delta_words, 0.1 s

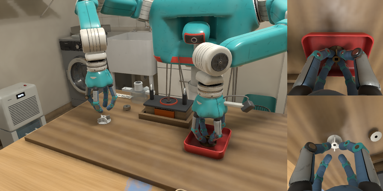R -155 315 686, -1 100 0, 98 1 -18, 26, tips 0 -20 123, 20 0 122, 0 19 123, -20 0 123. L 148 351 527, 1 100 0, 28 0 -96, 9, tips 0 13 120, 10 0 122, 0 -9 121, -12 0 122. Base. Camera 383, -3 38 92, 100 7 0

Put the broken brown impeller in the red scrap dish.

R down 18 near 1 cw 1 open 2t500499501i502500501m500502501r499500501 L down 1 ccw 1 open 1t500502500i502500500m500498500r499500500 B500500500
